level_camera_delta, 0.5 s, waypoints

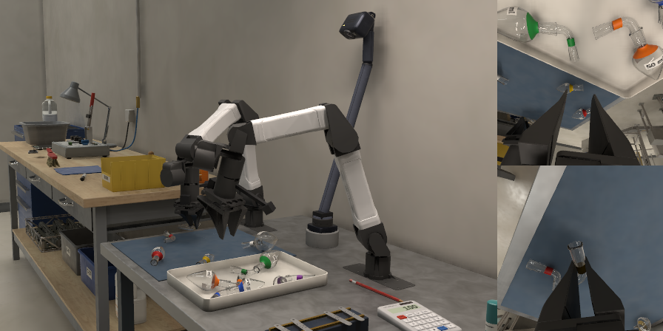R -167 435 1701, -1 100 1, 97 1 -23, 14. L -49 367 1360, -24 94 23, -66 1 -75, 37. Camera 1331, 0 14 99, 100 -1 0

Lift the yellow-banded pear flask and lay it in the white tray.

R493460469458461512497 L446501530472596498500
